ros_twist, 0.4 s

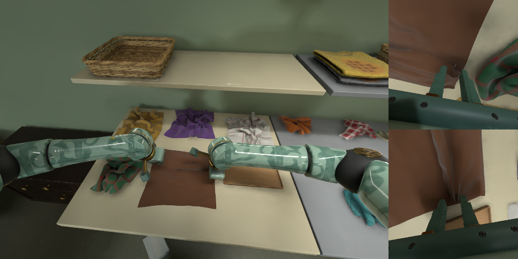R 459 -35 853, 31 7 -95, 95 1 31, 26. L 466 203 856, 31 -1 -95, 0 100 -1, 26. Base. Head 6 46. Camera 136 8 1407, 69 7 -72, 10 -100 0

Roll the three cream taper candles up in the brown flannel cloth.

right_twist: {linear: {x: -0.023, y: -0.002, z: 0.071}, angular: {x: 0.00, y: 0.00, z: 0.00}}
right_gripper: {position: 0.026}
left_twist: {linear: {x: -0.031, y: -0.003, z: 0.064}, angular: {x: 0.00, y: 0.00, z: 0.00}}
left_gripper: {position: 0.026}
cmd_vel: {linear: {x: 0.000, y: 0.000}, angular: {z: 0.000}}
head: {pan: 0.00, tilt: 0.00}
